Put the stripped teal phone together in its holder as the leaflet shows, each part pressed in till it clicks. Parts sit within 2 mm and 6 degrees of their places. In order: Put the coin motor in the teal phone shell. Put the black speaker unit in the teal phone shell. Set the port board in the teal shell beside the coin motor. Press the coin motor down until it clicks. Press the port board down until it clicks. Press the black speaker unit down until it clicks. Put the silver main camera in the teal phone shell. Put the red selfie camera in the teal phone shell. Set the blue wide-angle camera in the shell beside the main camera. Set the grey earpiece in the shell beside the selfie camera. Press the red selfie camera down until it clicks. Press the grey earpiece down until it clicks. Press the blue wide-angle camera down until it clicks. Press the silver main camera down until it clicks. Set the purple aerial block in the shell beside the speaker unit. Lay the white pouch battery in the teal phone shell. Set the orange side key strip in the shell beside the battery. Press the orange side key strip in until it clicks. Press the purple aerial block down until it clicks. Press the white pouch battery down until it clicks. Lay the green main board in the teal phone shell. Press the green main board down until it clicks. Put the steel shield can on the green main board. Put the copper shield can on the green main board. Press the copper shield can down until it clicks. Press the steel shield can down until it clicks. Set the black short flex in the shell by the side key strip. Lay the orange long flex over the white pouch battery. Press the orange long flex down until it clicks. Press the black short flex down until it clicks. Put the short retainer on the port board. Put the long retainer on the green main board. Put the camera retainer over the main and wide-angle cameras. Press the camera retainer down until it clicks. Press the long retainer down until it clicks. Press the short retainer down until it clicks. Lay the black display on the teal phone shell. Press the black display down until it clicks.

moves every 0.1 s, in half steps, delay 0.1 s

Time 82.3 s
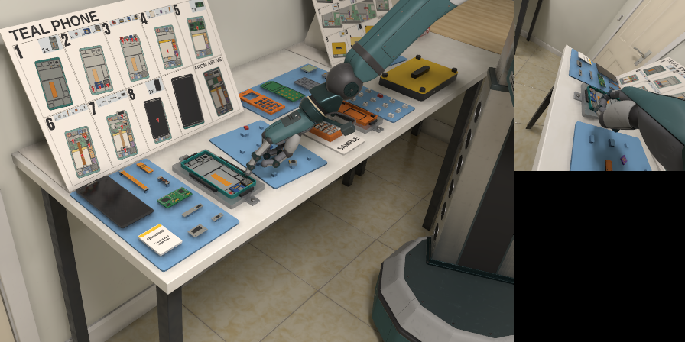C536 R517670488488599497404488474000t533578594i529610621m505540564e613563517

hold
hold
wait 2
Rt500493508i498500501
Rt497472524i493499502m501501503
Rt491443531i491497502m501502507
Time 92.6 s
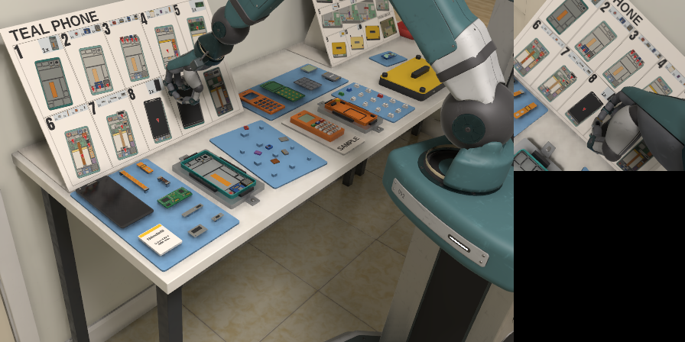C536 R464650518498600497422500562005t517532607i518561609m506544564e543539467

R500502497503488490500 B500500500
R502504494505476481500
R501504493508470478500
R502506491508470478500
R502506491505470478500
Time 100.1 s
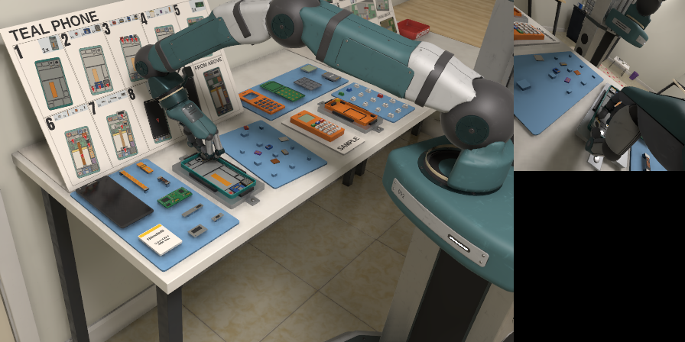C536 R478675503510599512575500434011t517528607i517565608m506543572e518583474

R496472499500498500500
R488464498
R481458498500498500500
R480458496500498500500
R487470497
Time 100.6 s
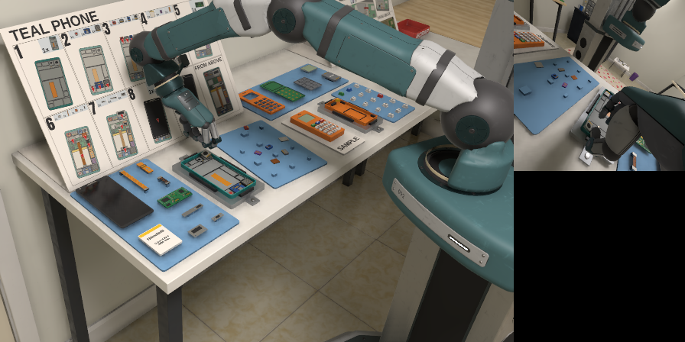C536 R475667503510599512576500435011t517528607i518566608m506543574e518580473

hold
hold
hold
B497500501
B490500505
B479500510
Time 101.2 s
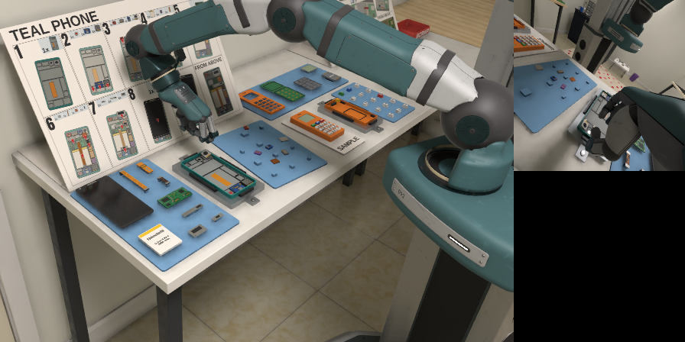C536 R474664502510599512577500436011t517528607i518566608m506543574e518579473

B467500515
B457499520
B447499525
B440499528
R500500500 B434498530
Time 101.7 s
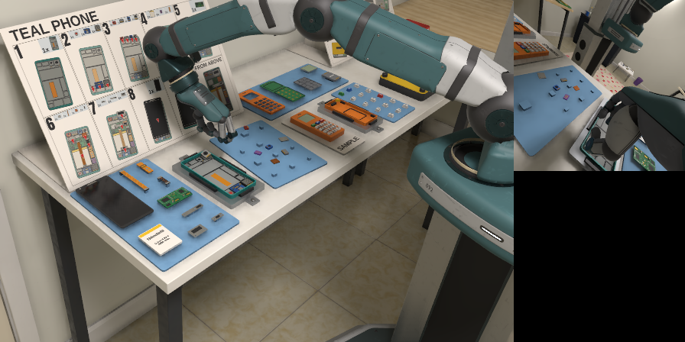C536 R486665503509599513580500441011t517528607i518566608m506543574e531580476

B431498534
B429498533
B430498532
B432498532
B436498530
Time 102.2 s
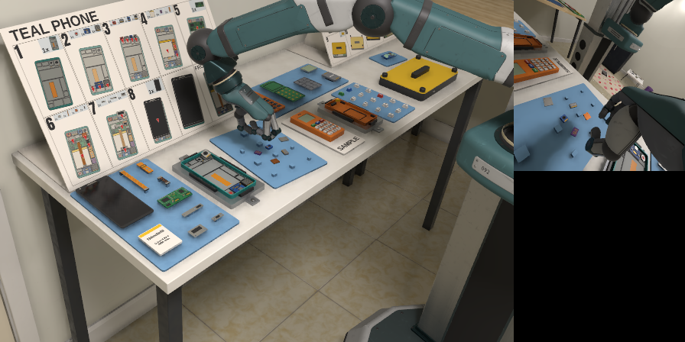C536 R509665508507599514587500450011t517528607i518566608m506543574e557580486

B443499527
B452499523
R498500499 B461499518
R500500500 B472499514
B483500507
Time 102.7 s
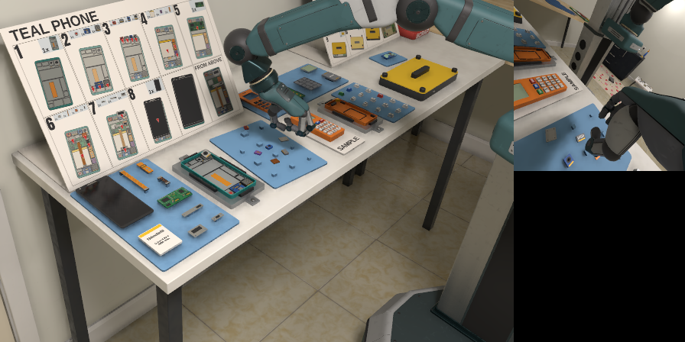C536 R526664514506599514591500458011t517528607i518566608m506543574e577580496

hold
hold
R498500499
hold
hold
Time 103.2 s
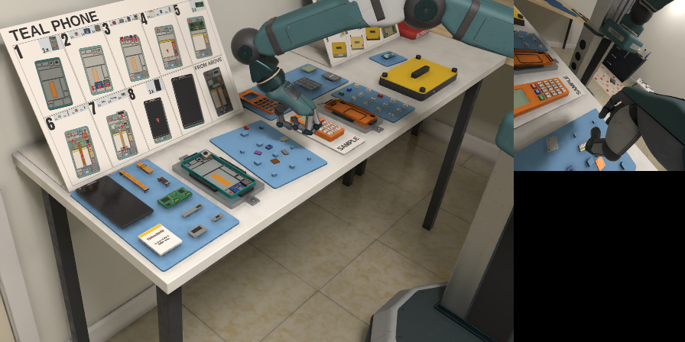C536 R530665516506599514591500459011t517528607i518566608m506543574e580580499

hold
R496496502507508504500t500501499i500499499
R492494506515518510500t500504499i500497499m500500498
R490494510521526512500t500502499i500499499m500501500
R488498511520528514500t500503499i500497499m500500498
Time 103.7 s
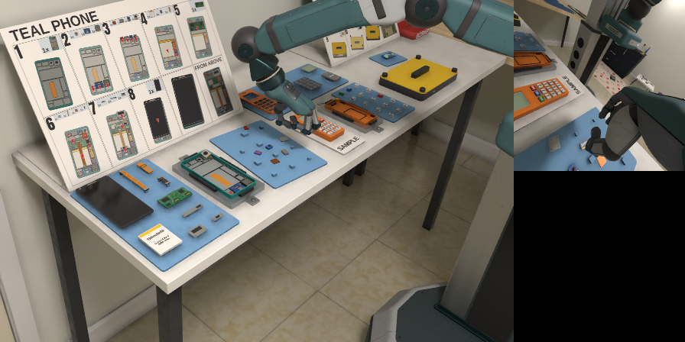C536 R529664516504598519589505454009t517529606i518565607m506543574e580578498

R488498511520528514500t500502499m500500497
R488500511520530514500
R487500510519530515500t500498501i500501501m500500503
R485500511519530515500t500498501i500501501m500500502
R487500513519532515500m500500502
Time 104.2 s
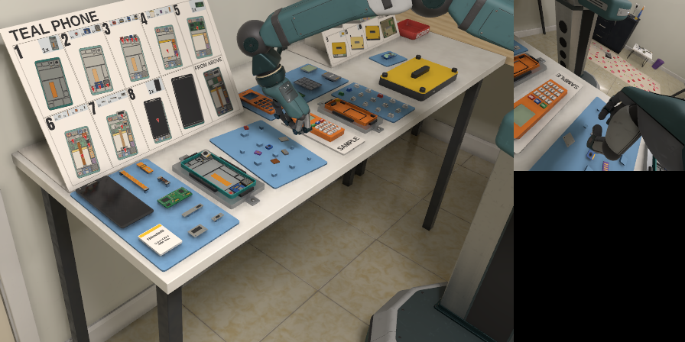C536 R525663519500593536573525436005t517532605i518562607m506543571e582573498

R487500513516532516500m500500501
R488500511516532516500
R488500511513532516500
R487500513513532516500
R484500513513532516500
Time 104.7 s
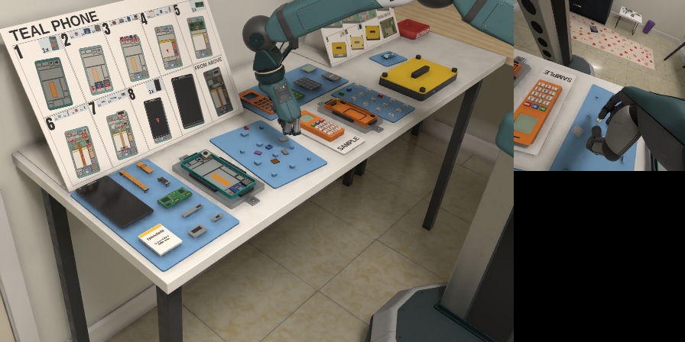C536 R522663523500587549548543423007t517531606i518563607m506543574e584569499

R485502511510532516500
R487500513510532516500
R487498513510532516500
R487500513507534516500
R485500511507534516500
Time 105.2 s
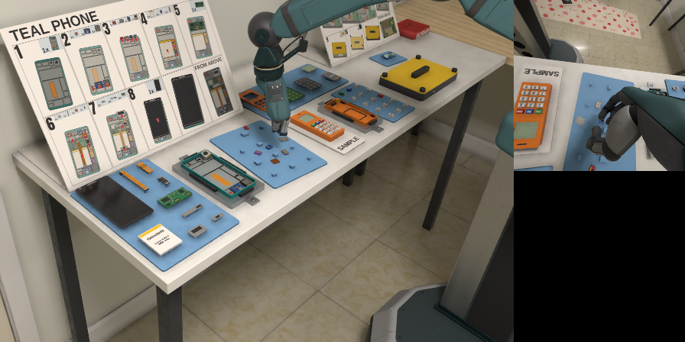C536 R519663526504582557518555419007t517531606i518563607m506543574e585566500

R485500511507534516500
R487500513506534518500
R487500513506534518500
R486498514504534517500
R486500514503532518500
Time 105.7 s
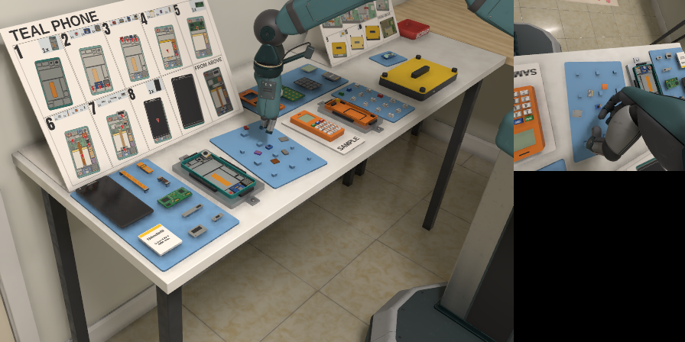C536 R515663529510580559484560422007t517531606i518563607m506543574e587563501

R486500514503532518500
R487498513502534517500
R485498511500534518500
R485500511500532518500
R487500513500532518500
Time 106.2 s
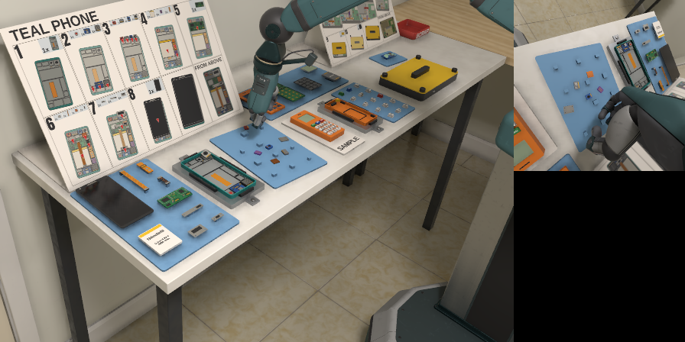C536 R512663533516581557453557432007t517531606i518563607m506543574e588561502

R487498513498534519500
R487498513498534519500
R489498514496532520500
R487498515496532520500
R489500514496532520500
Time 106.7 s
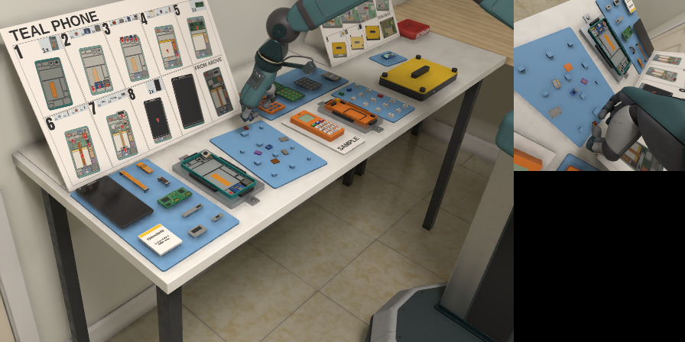C536 R509663536518584551429547447007t517531606i518563607m506543574e590559504

R487500513493532521500
R487498513493530521500
R487498515493530521500
R489498514492530522500
R489500514492530522500
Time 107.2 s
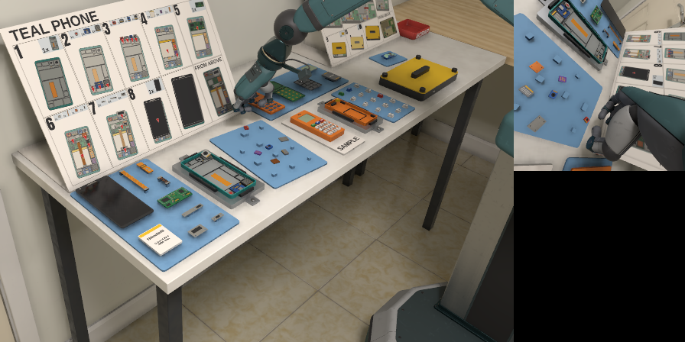C536 R505663539515589542410530468007t517531606i518563607m506543574e591557505

R489498514491530524500
R489504514489530522500
R489508514489528522500
R491526514491524521500
R494538511492520516500
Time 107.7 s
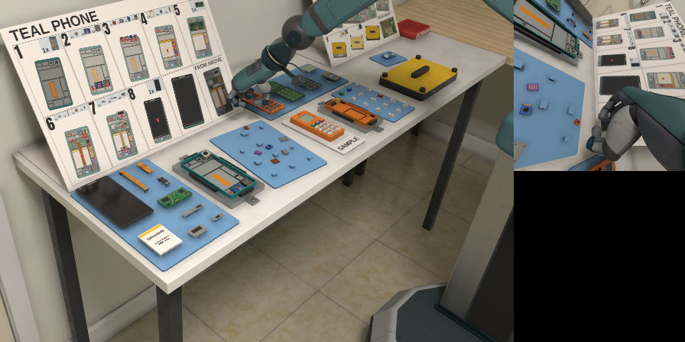C536 R502664543506595530400508495007t517531606i518563607m506543574e592557507

R496546507494512511500
R499542502
R500526500
hold
hold
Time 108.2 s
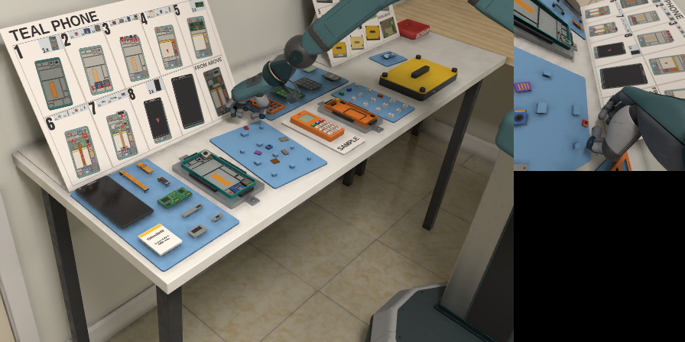C536 R501673544501597526400500505007t517531606i518563607m506543574e590562509

hold
R498512493502498501500
R499526489503496500500
R500530490
R499524494
R500516497
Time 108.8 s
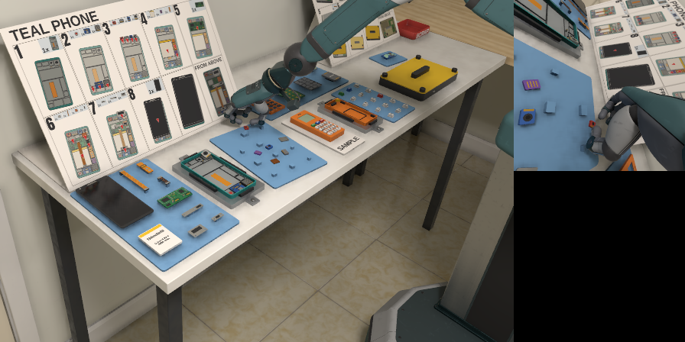C536 R501678543501596527400500503007t517531606i518563607m506543574e588565508

R501512498500500500500
hold
hold
R500504500t500505500i500495500
hold
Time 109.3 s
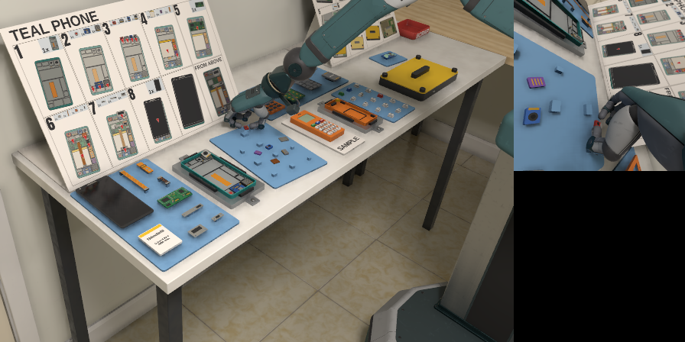C536 R501680542501596527400500503007t517531606i518563607m506543574e588566509

hold
Ri501495500
Ri501495500
Rt501497500
Rt501499499i500499499
